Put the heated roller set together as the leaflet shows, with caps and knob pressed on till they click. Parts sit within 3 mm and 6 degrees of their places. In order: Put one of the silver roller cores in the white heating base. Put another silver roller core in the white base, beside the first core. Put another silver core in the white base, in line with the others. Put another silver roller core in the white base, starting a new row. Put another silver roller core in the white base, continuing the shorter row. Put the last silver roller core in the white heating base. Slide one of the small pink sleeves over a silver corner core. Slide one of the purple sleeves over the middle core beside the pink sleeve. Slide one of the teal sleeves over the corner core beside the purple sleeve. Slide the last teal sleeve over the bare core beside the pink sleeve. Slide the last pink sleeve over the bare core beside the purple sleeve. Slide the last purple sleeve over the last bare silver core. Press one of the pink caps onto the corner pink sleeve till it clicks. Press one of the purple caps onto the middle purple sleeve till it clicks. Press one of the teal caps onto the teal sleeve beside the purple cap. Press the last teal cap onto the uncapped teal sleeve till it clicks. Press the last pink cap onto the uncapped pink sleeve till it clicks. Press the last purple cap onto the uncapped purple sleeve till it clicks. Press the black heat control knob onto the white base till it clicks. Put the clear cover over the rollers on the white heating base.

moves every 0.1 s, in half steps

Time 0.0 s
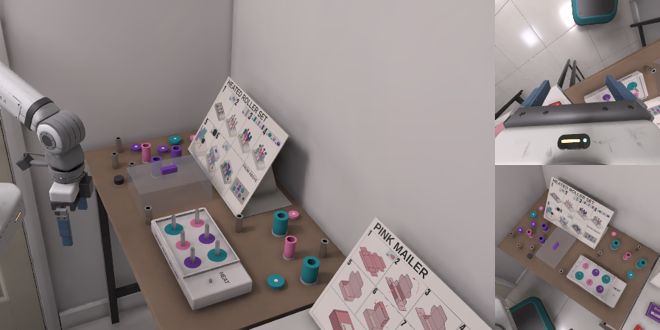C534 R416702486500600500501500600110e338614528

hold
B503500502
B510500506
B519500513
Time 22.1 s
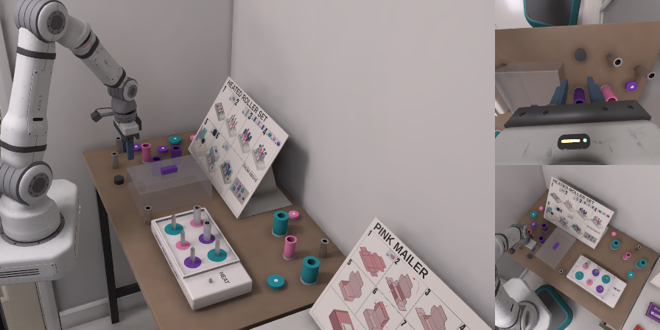C534 R415746626501600500452500588037e384618573

R434530583502498501500
R439530576
R456524554
R475518529
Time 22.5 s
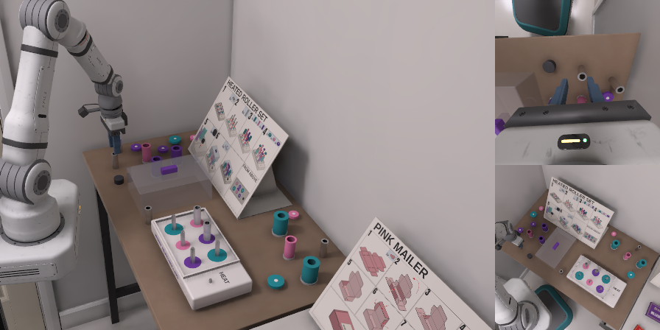C534 R402752641501600500452500587037e382622585

R491510511
R499506504
hold
R500500500
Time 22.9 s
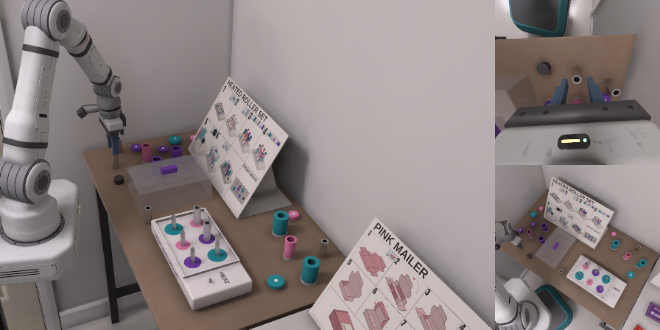C534 R401753643500600501452500588037e382623587

hold
hold
R501512498
R504526498497500500500
R503536500
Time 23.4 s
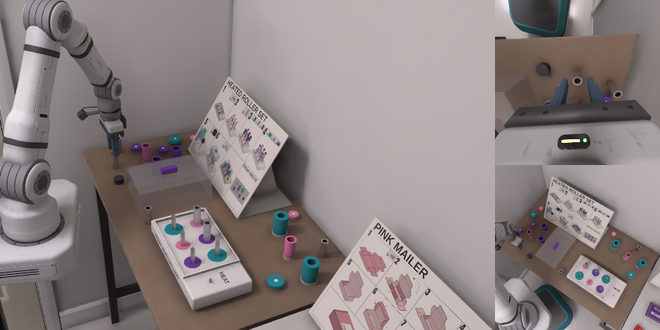C534 R402756643500600500452500588037e383624589

R500538500500500500500
R498532499
R500520500
R500510500
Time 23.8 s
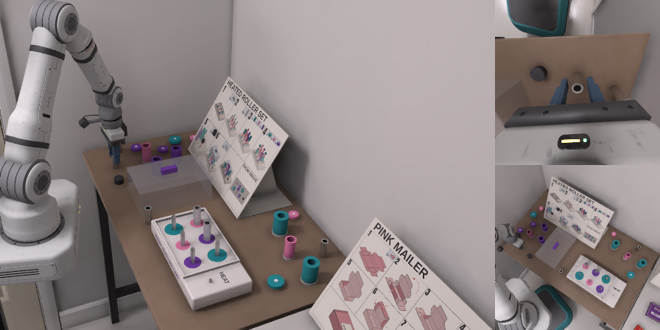C534 R402763643500600500452500588037e385627594

hold
hold
R500498500500500500463
hold
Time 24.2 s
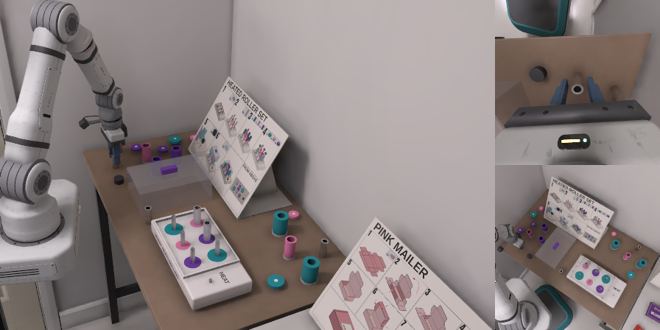C534 R402763643500600500452500588036e385627594

hold
hold
hold
hold
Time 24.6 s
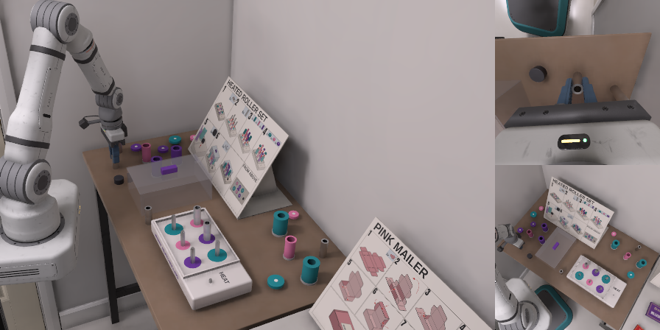C534 R402763643500600500452500588019e385627594

hold
hold
R505464494
R512428484
R527416462
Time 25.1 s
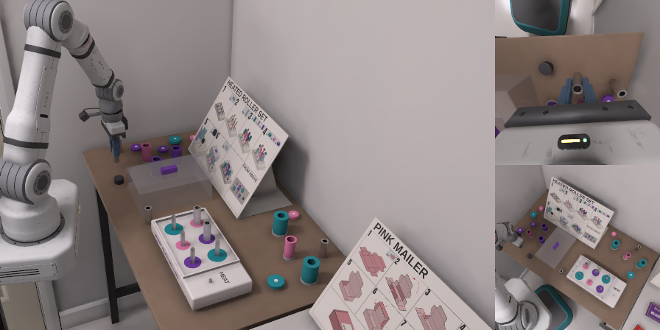C534 R404753640500600500452500587019e383623588

R543426445
R555440432
R561454421
R563466415498502499500
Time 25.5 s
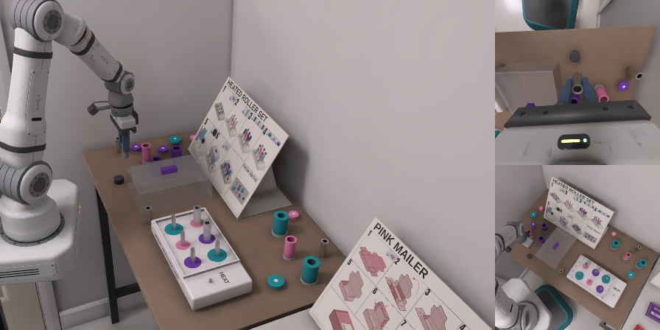C534 R416741625499600500452499588019e382616571

R566474415
R567478413
R568482411
R568486411498502499500
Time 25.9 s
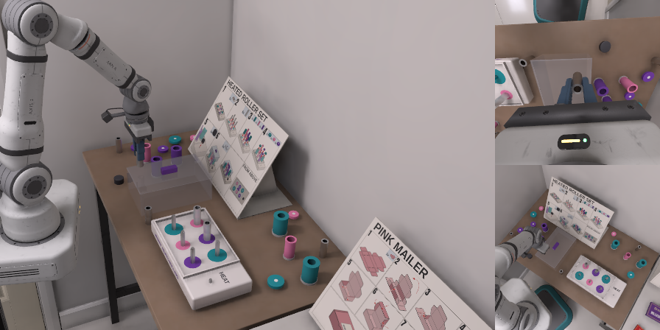C534 R431736606500600500453499588019e382614560

R568490411
R570494410
R570496410
R570496410498502499500
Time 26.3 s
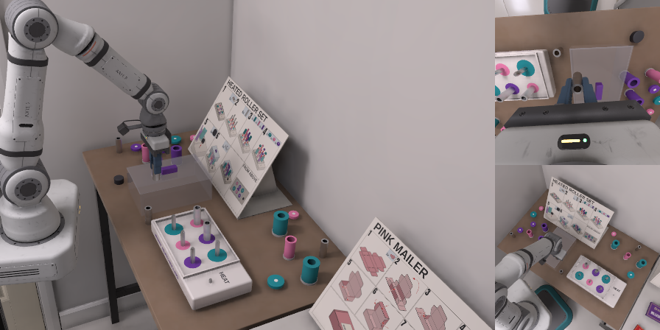C534 R446735587500600501453499588019e385614554

R568496411
R568496411
R570496410
R570496410
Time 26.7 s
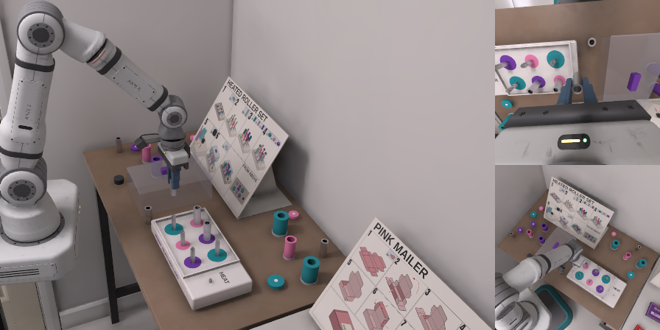C534 R461734568500600501454499589019e391615550

R570498410497502500500
R570498410
R571500411
R568502411
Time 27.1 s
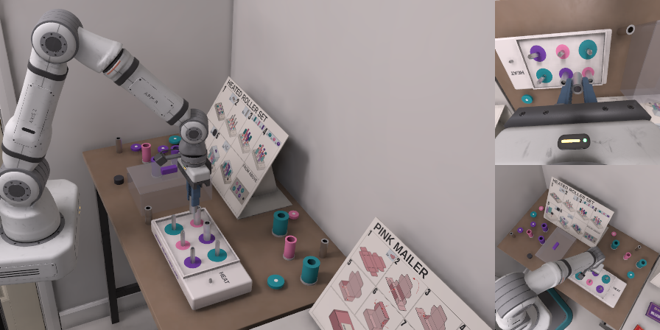C534 R476733549499600500455500589019e401617546

R568504411498502499500
R567506413
R562512419
R544516443
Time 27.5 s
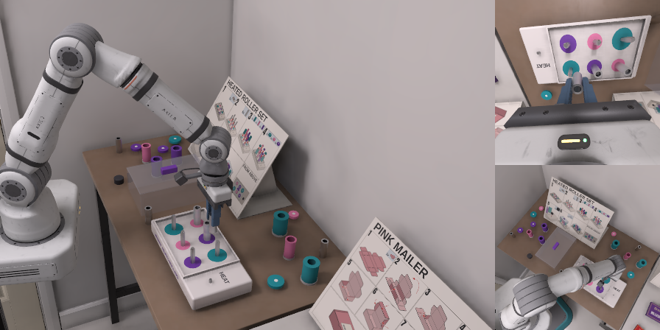C534 R489735532499600500455500590019e412622540

R524516468
R510510490
R502504497
R500502500
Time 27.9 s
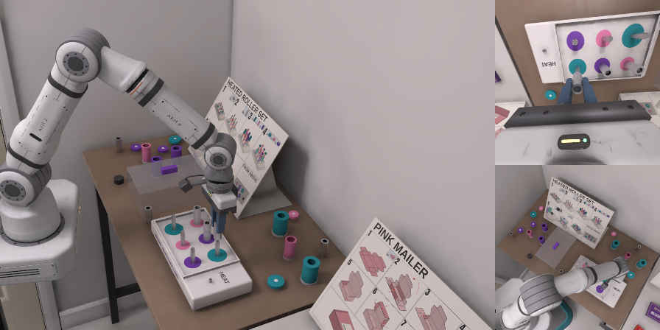C534 R491736529500600499455500590019e416624538

R500502500
hold
hold
hold
R500508500
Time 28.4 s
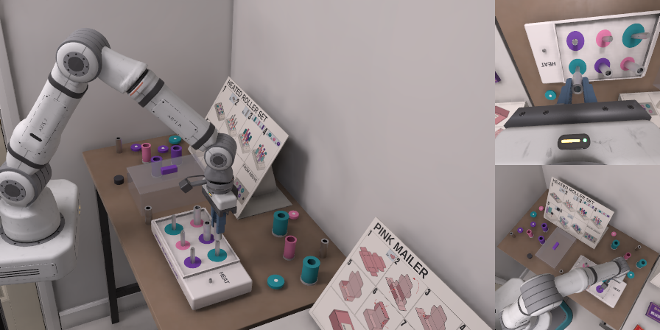C534 R491737529500600499455500590019e416624538

R500514500502502501500
R500516500
R500516500
R500522500
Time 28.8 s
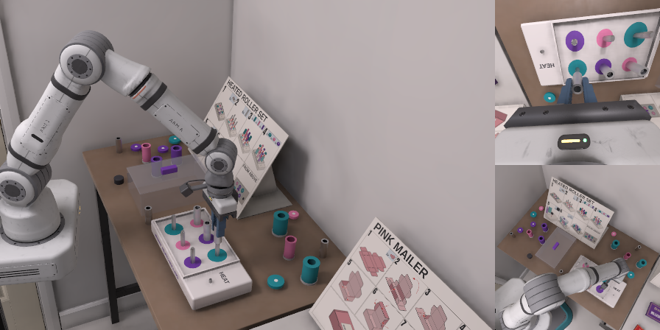C534 R492740529499600500456500590019e418626538

R500528500
R500536500
R500540500
R500536500
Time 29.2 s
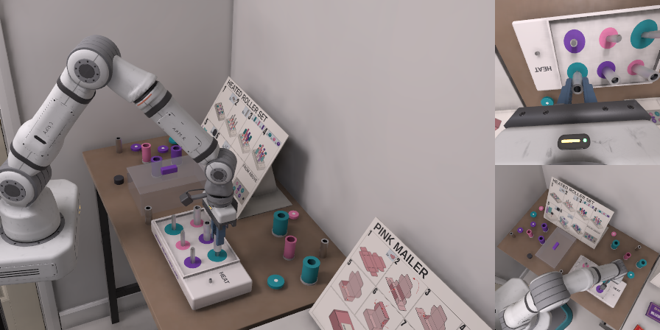C534 R492748529499600500456500590019e422628537

R500528500
R500516500
R500508500
hold
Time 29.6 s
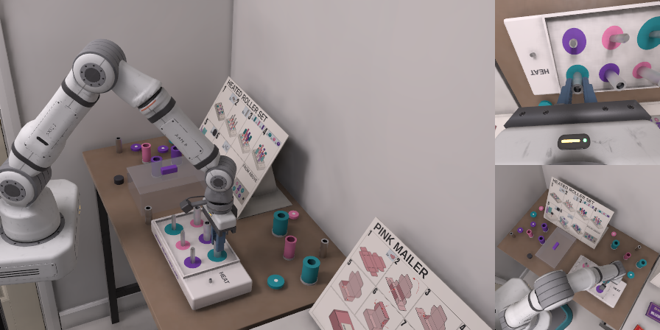C534 R492752529499600500456500590019e424630537

hold
R500502500500500500513
hold
hold
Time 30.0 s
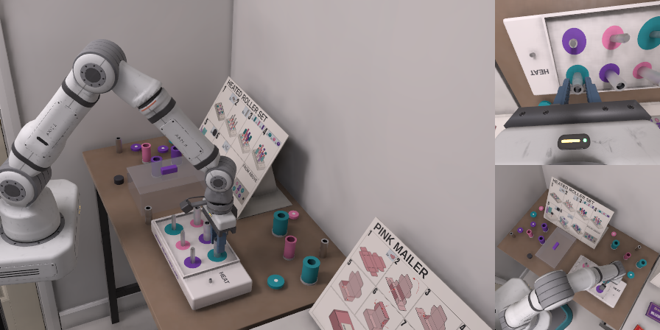C534 R492752529499600500456500590032e425630537

hold
hold
hold
R497462500
R495426504500498500505
